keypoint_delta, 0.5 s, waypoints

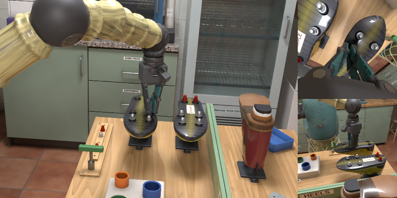R 36 584 1278, 1 100 0, -97 1 -24, 9. Camera 763, 2 40 92, 100 -5 0

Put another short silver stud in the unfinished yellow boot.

R500499500511500512488500489
